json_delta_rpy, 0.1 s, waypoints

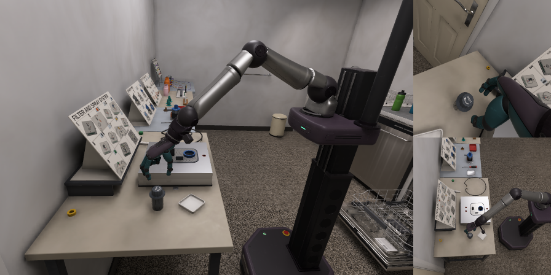R 740 193 140, -1 0 -100, 97 26 -1, 56, tips 15 11 125, 24 82 125, 6 82 125, -10 40 66, -21 39 59. Base. Camera 653 884 589, -11 -91 -40, -99 9 6

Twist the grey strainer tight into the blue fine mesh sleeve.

{"arm": {"position": {"x": 8.8, "y": 22.5, "z": -1.9}, "rotation": {"roll": 0.7, "pitch": -0.4, "yaw": -0.2}, "grip": 0.59, "thumb": {"thumb_x": -0.3, "thumb_y": -0.3, "thumb_z": 0.0}, "index": {"index_x": 0.0, "index_y": 0.1, "index_z": -0.7}, "middle": {"middle_x": 0.0, "middle_y": 0.1, "middle_z": 0.0}, "ring": {"ring_x": 0.0, "ring_y": 0.1, "ring_z": 0.2}, "little": {"little_x": -0.1, "little_y": -0.2, "little_z": 0.0}}, "base": {"forward": 0.6, "left": 0.1, "turn_left": 0.0}}
